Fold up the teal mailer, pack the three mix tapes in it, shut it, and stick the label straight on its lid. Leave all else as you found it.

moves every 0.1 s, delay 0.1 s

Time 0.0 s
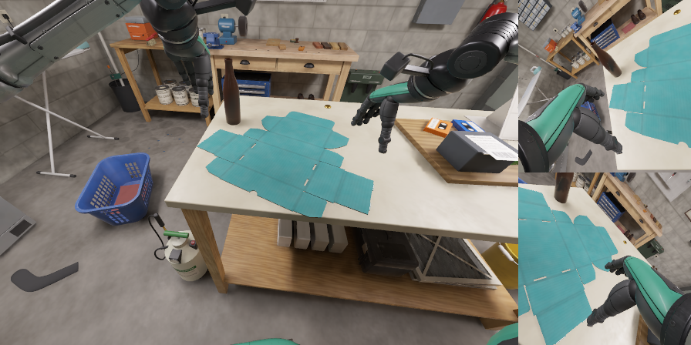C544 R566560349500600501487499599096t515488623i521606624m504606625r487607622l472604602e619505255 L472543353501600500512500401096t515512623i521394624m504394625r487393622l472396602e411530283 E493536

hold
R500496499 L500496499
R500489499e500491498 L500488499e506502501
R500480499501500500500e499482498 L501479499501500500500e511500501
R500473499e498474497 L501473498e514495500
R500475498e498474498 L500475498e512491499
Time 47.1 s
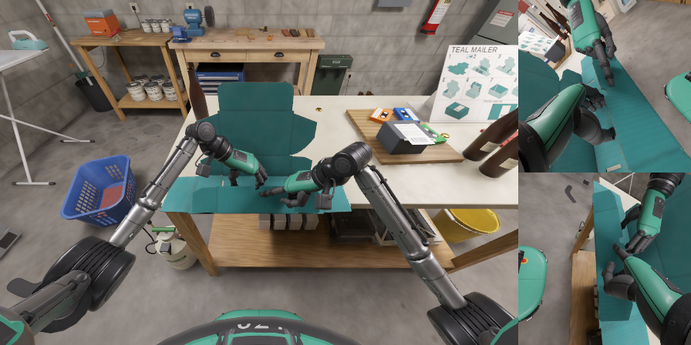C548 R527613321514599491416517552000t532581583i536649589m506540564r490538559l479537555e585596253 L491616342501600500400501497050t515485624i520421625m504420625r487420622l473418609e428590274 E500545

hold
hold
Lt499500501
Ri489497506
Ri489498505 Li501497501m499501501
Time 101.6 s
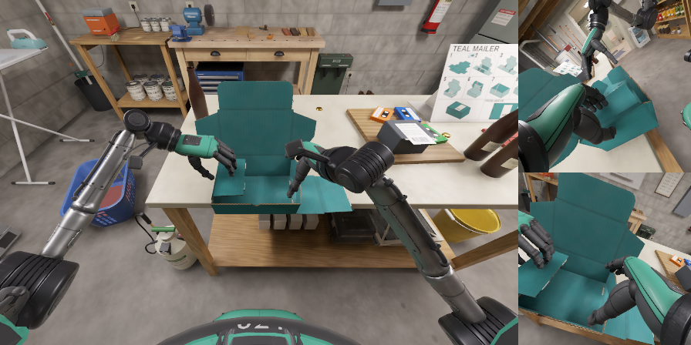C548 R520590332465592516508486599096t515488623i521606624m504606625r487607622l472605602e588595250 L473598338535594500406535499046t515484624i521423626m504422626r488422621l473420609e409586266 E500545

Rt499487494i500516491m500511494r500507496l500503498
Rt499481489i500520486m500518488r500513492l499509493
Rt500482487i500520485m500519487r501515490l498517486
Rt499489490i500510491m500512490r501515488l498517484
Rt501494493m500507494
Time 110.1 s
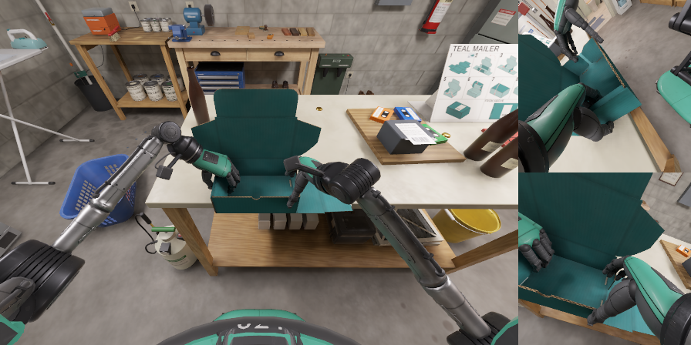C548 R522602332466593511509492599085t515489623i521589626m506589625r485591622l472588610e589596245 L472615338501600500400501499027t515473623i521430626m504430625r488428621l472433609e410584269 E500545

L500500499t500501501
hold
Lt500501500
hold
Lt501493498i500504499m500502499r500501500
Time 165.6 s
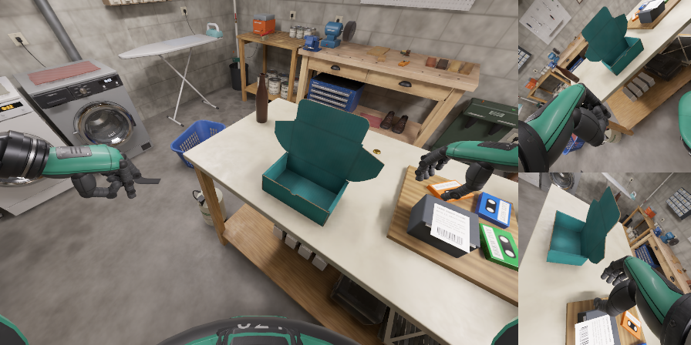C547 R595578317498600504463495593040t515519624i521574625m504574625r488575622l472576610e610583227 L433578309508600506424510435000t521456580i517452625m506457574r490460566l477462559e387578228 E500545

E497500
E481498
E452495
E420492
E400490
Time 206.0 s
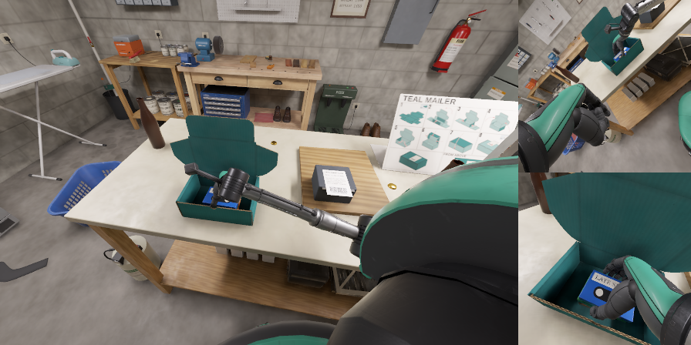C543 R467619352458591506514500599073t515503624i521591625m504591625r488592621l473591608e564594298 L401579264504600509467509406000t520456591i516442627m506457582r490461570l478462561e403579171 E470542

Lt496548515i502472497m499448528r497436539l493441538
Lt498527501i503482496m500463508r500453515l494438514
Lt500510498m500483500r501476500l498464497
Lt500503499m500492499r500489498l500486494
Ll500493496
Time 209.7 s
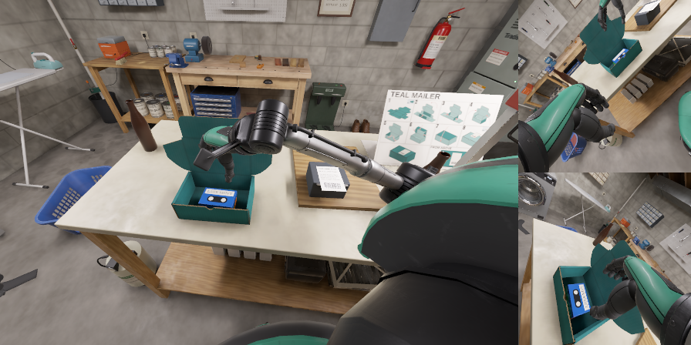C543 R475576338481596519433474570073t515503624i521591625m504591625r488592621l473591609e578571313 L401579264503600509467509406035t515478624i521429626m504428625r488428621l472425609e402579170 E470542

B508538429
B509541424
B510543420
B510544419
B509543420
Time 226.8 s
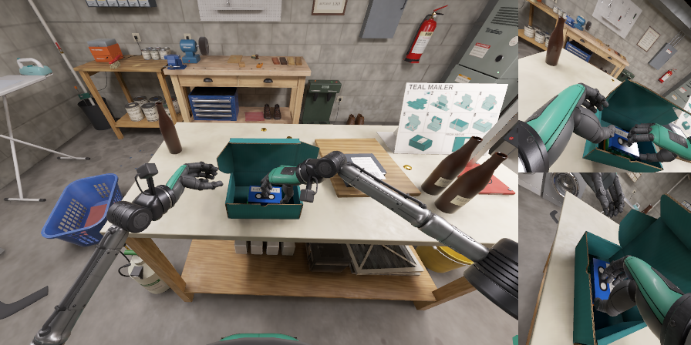C543 R513616348489599507413487548040t515519624i521575625m504574626r488575622l473577610e597577274 L468594345585537538540500408039t515481624i521426625m504426625r488425622l473423609e412600227 E500542

hold
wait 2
Rt500496501
L500501501
hold
hold
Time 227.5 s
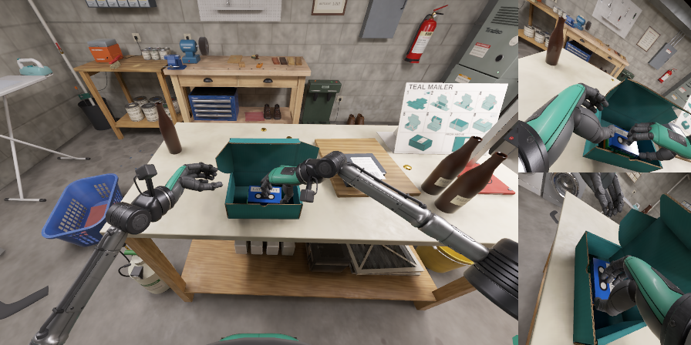C543 R512616348488599507413486548039t515520624i521575625m504574626r488575622l473577610e597577274 L468594345585537537540500408040t515481624i521425625m504426625r488425622l473423609e412600227 E500542

hold
R504487496 L503501499502506505500
R508467493499501501500 L506501498504511510500
R513458495499503504500t500499500 L507501497506514513500
R519467496497505506500t500502499e519486492 L507500496506514513500
R525480497494509510500t500503499 L507501496506513513500
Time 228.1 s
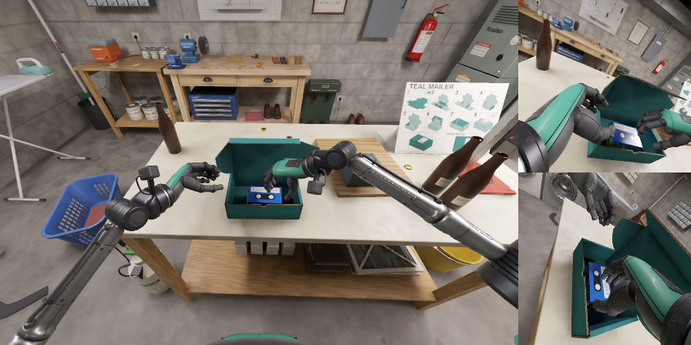C544 R515606345487599506414485549043t515516625i521575625m504574626r488575622l473577610e601574272 L470594343584545529528509404040t515481624i521425625m504426625r488425622l473423609e404596230 E500542

R529490499492511512500 L508501496506513513500
R532496501491512513500 L508501496506513513500
R532497501491512513500 L508501496506514512500
R531497501492512513500 L508501496506514512500
R531497500492512513500 L507501496506513513500
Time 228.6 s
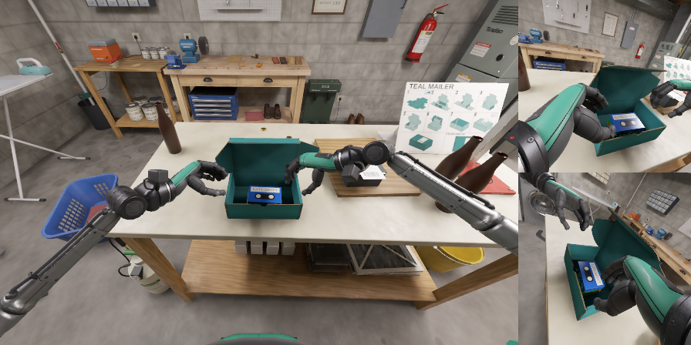C543 R529600344467595498429477566040t515519624i521575625m504574626r488575622l473577610e611570262 L474595341577561515501523403040t515481624i521425625m504426625r488425622l473423609e393586238 E500542

R531497500491512513500 L508501496506513513500
R531497500491512513500 L509501496506513513500
R528497503491512513500 L509501496506514513500
R524497506492512513500 L508501496506514512500
R518496511492512513500 L508500496506513512500
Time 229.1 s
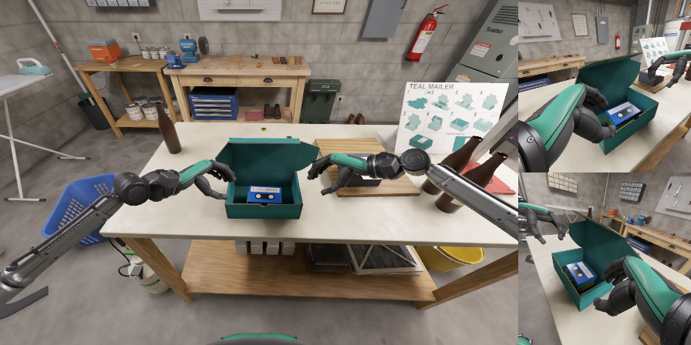C543 R544598345445584494451474583040t515519624i521575625m504574626r488575622l473577610e618566252 L478596339564577506472530409040t515481624i521425625m504426625r488425622l473423609e390581247 E500542

R514496515492512513500 L509501496506513513500
R512496516491511513500 L509501496506513513500
R512496517491512512500 L509501496506513513500
R512496517492512512500 L509501495506513512500
R511496516492512513500e498502502 L510501495506514512500
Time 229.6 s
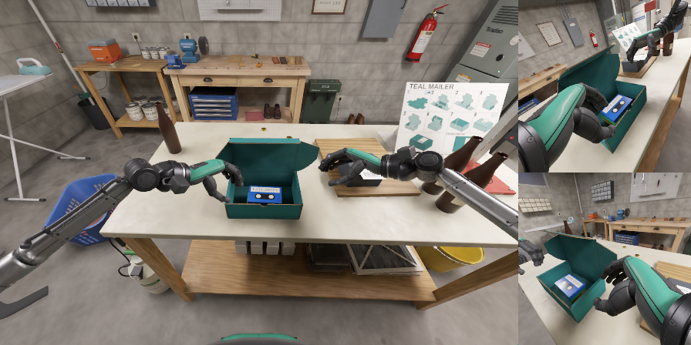C543 R552595353425566497478480595040t515519624i521575625m504574626r488575622l473577610e617569251 L483598336543590502442529424040t515481624i521425625m504426625r488425622l473423609e392578256 E500542

R511496516492512513500 L511504498506514513500
R509496517492512513500 L514508504506513513500
R504498521492512513500 L519517515506513513500
R500500524492512512500 L523525524506513512500
R497501524492511511500 L523531527505512511500
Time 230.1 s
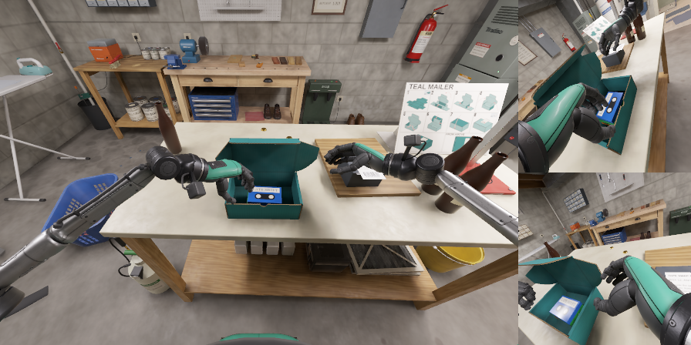C543 R555593362413549505500490599040t515519624i521575625m504574626r488575622l473577610e615571253 L488602338525597503422522441040t515481624i521425625m504426625r488425622l473423609e398579266 E500542

R496501521494510510500 L519532524504509509500
R496501512496506506500 L511529516503505506500
R498500504 L503525508
R499499500500501500500 L499519502
L500513500
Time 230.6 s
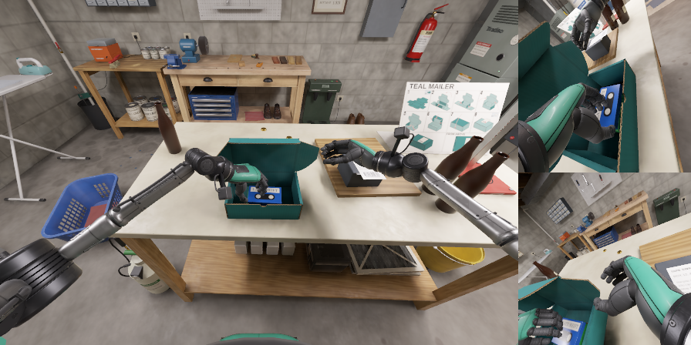C544 R554593370408537512513500599040t515519624i521575625m504574626r488575622l473577610e612573257 L496617347512599506412513454040t515481624i521425625m504426625r488425622l473423609e410581275 E500542

L499511499m500499501
L499512499i500500501
Lm500498501
hold
L499512499498500502500
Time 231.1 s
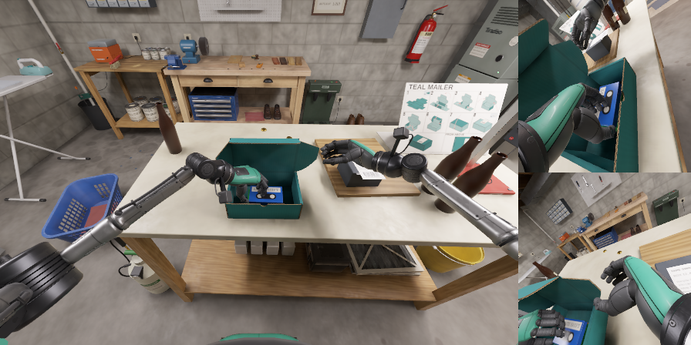C543 R554592370408537513514500599040t515519624i521575625m504574626r488575622l473577610e612573258 L496618349514599508413516454040t515481624i521426625m504427625r488425622l473423609e411582275 E500542

Lm500497501
hold
Lm500497502
R501501502 Lm500497502
R501502503 Lt501499500i501499501
Lm500496502
hold
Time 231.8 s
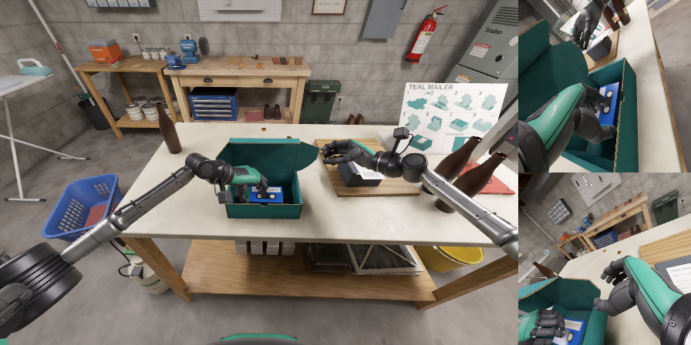C543 R554593371408538513514500599040t515519624i521575625m504574626r488575622l473577610e612573258 L496618349515599508413517454040t515481624i521426625m504427625r488425622l473423609e411582275 E500542

L499512499
hold
R496500502 L499511499
R482500501 L499510499t500499500m499496502
R472500498500502500500 L499508499
R473500491500505500500 Lm499496502
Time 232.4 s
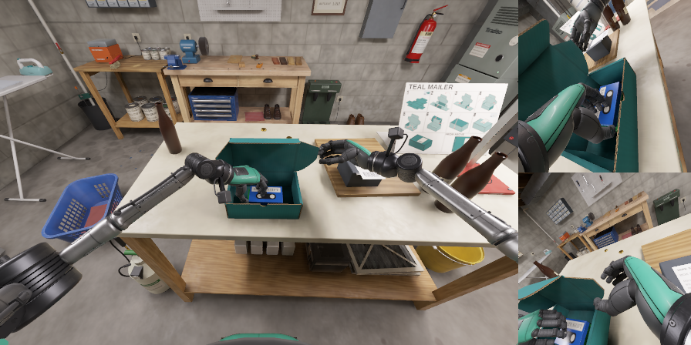C543 R549592371408537513514500599040t515519624i521575625m504574626r488575622l473577610e611573258 L496618348514599508413517454040t515481624i521426626m504426625r488425622l473423609e410582275 E500542

R482500484499507500500e517479491 Lt500499500m499496501
R490500482499508500500 L500508499m499496501
R495500483500507500500e514480491 Lt500501500
R494501484500506500500e507496487 Lt500501500
R491501483499506501500r500498500
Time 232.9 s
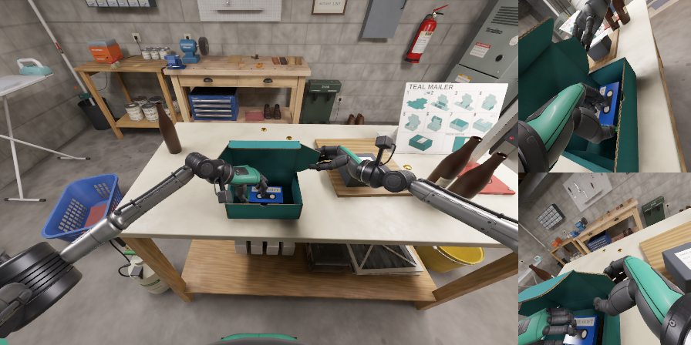C543 R542592363411538524526500597040t515519624i521575625m504575626r487576622l473577610e618564255 L496618348514599508413516454041t515481624i521426626m503424625r488425622l473423609e410582275 E500542

R485500481500508501500m500499499 Lm500498501
R481500480500511500500i500499500 Li500499500
R478500483500513500500m500498499
R475500487500514500500i500497500 Lt500499500
R473500492500512500500i500495500m500498500 Lm501499501
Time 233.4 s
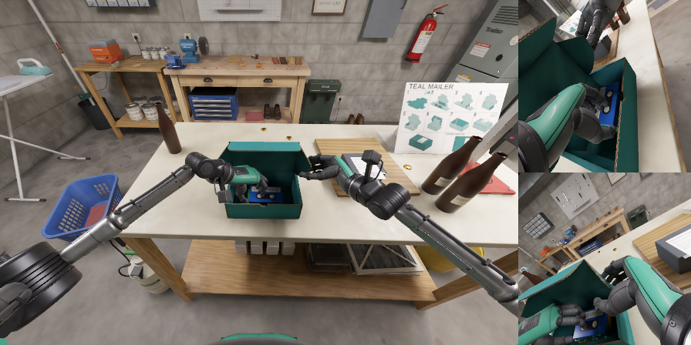C543 R532592353417538541544499590042t515519624i521578626m504574625r487574622l473577610e605587240 L496618348514599508413516454041t515481624i521426625m503424625r488425622l473423609e410582275 E500542

R475500496500510501500m500499500
R483500499500507501500i500493499m500500501r500501500 Li499499500
R492501501m500501500 Lm501500501
R498502501
hold
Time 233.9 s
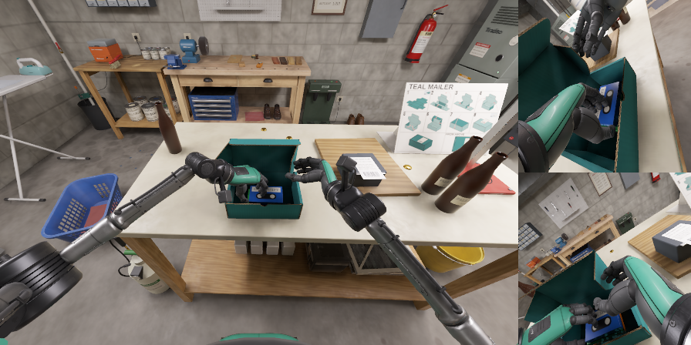C543 R526592352421537550553499585039t515519624i521573625m504574625r487575622l473577610e592598237 L496618348514599508413516454041t515481624i521425625m504424625r488425622l473423609e411582275 E500542

Lm500501501
R500501502i500499500
R504501502499498500500
R510501502499496500500i500500501 Lm501501501
R522501499500492499500i500501500
R531501493500490500500 Li501500501m501502501
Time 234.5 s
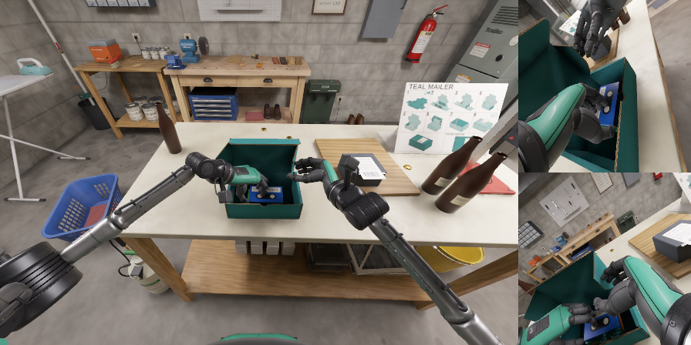C543 R527592352420537547551500586038t515519624i521572625m504574625r487575622l473577610e595596237 L496618348514599508413516454041t515481624i520425625m504424625r488425622l473423609e411582275 E500542

R529500482500492500500i500502500
R519499475e528472477
R508500481
R502500492 Li500499500
Lm500502500
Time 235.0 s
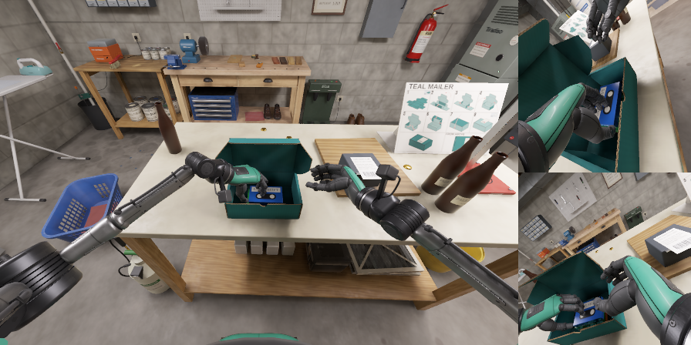C543 R538592344416537539542500591040t515519624i521574625m504575625r487575622l473577610e612581230 L496618349514599508413516454041t515481624i521426626m504425626r488425622l473423609e410582275 E500542

hold
hold
Re492509497
R500500501e483519492 Lm500502500
Re476525490 Li501499500
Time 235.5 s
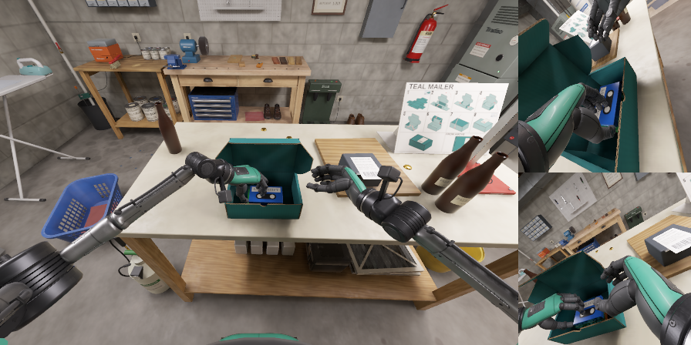C543 R538592343416537539542499591040t515519624i521574625m504575625r487575622l473577610e611582229 L496618349514599508413516454040t515481624i521426626m504425626r488425622l473423609e410582275 E500542

Re472525490
Re468526490 Lm500503500
Re464526491
Re461525493
Re457524494
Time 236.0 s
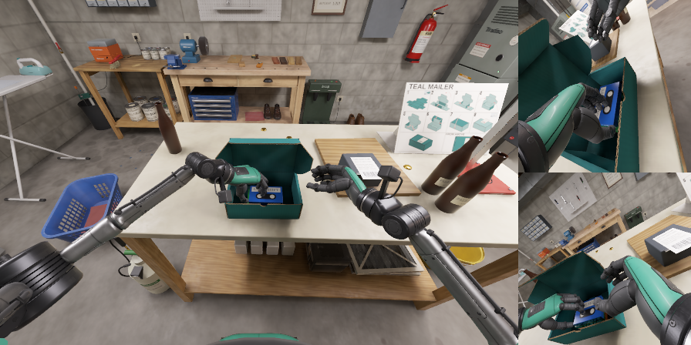C543 R538592343416537539542500591040t515519624i521574625m504575625r487575622l473577610e596595224 L496618349514599508413516454041t515481624i521426625m504425625r488425622l473423609e410582275 E500542

R499500501e453522496
Re450519498
Re448516501
R500500501e447512504
Re458508504 Lm500504500
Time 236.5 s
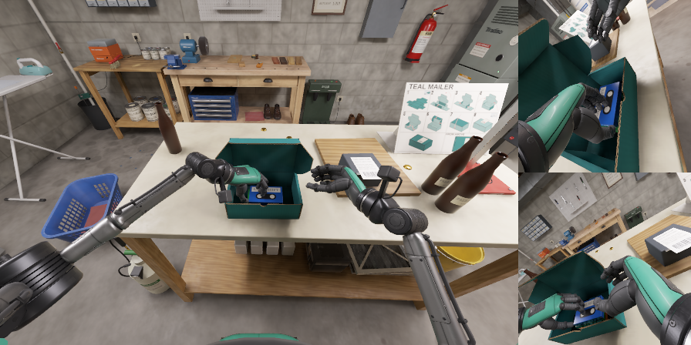C543 R538592343416537539542500591040t515519624i521574625m504575625r487575622l473577610e573605222 L496618349514599508412516454041t515481624i521426625m504425625r488425622l473423609e410582275 E500542

hold
hold
hold
R501497504505495497500t500495500i500505500m500505500r500504500l500504500e519498504 L499489498t501504499i500495500m500499500r500495500l500495500
R502495508510490493500t500490500i500510500m500510500r500510500l500510500e538494508 L498470498t501511500i500488500m499491501r500490500l500490500
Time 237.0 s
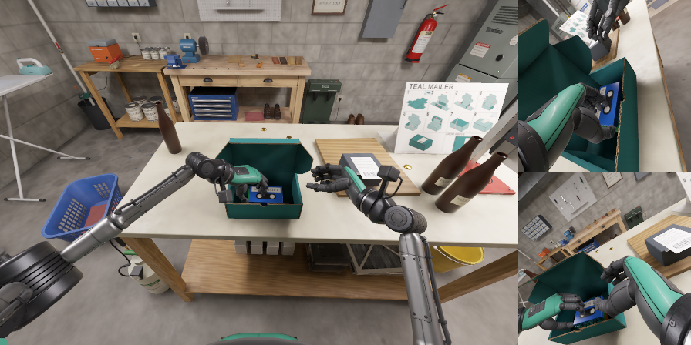C543 R538592344416537539542500591040t515519624i521574625m504575625r487575622l473577610e562607223 L496618348514599508412516454041t515481624i521426625m504425625r488425622l473423609e410582275 E500542

R504493509513488491500t500485500i500515500m500515500r500514500l500513499e541492512 L494456500500500499500t500516500i500484500m500484500r500486500l500487499
R505493509513489492500t500488500i500512500r500512500l500510498e533492513 L486458498501501497500m500486500r500488500l500490499
R503493508513489492500e525493514 L470469495502503494500i500495500
R502492508513488492500e521493516 L455477493504505491500t500502500l500498499
R502492508513488491500 L446484492504506489500
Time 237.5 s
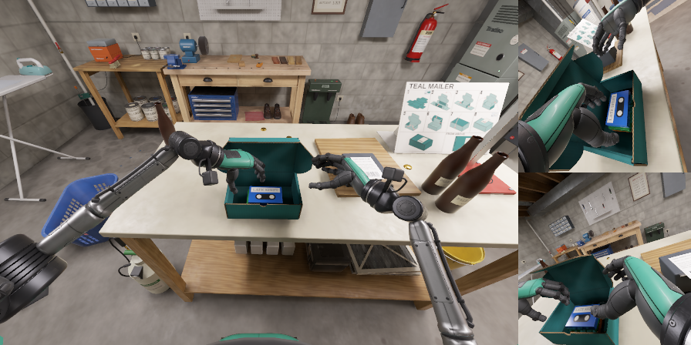C543 R539589348415543531521473594071t515504624i521590626m504590625r487591622l473590609e580603231 L488600347519598509412521457073t515497624i521409625m504410626r488409622l473409609e400576271 E500542

R502493509513489491500 L444485492504506488500
R503493509513489492500m500501500 L447485494504506488500
R504493509513488492500m500502501 L453483499505506487500
R504493509514488491500 L467481513505506485500
R503493509514489491500m500501500 L482477527505505484500
